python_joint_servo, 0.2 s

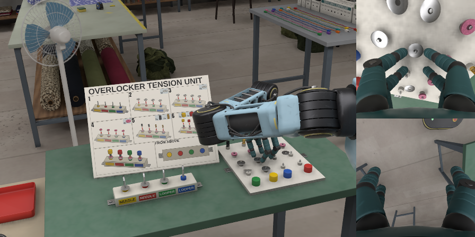R joints -1 119 18 123 -57 87 127, 361 -308 279, 0 0 -100, 0 100 0, 112, tips 19 -66 131, 19 66 131, -19 66 131, -19 -66 131. L joints 54 58 -64 101 -109 88 74, 466 285 33, 0 0 -100, 82 57 0, 26, tips 19 21 131, 19 -21 131, -19 -22 131, -19 22 131. Torso joints 722. Base. Camera -801 492 770, 90 5 -42, 3 -100 -5
right.servo_j([-0.025, 2.077, 0.319, 2.140, -0.995, 1.520, 2.215])
right.gripper.move(0.112)
right.move_thumb(0.019, -0.066, 0.131)
right.move_index(0.019, 0.066, 0.131)
right.move_middle(-0.019, 0.066, 0.131)
right.move_ring(-0.019, -0.066, 0.131)
left.servo_j([0.948, 1.021, -1.123, 1.769, -1.894, 1.533, 1.289])
left.gripper.move(0.026)
left.move_thumb(0.019, 0.021, 0.131)
left.move_index(0.019, -0.021, 0.131)
left.move_middle(-0.019, -0.022, 0.131)
left.move_ring(-0.019, 0.022, 0.131)
torso.move(0.722)
base.move(0.000, 0.000, 0.000)

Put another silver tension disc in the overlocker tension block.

left.servo_j([0.935, 1.018, -1.128, 1.761, -1.907, 1.514, 1.286])
left.gripper.move(0.018)
left.move_thumb(0.019, 0.016, 0.131)
left.move_index(0.019, -0.016, 0.131)
left.move_middle(-0.019, -0.018, 0.131)
left.move_ring(-0.019, 0.018, 0.131)
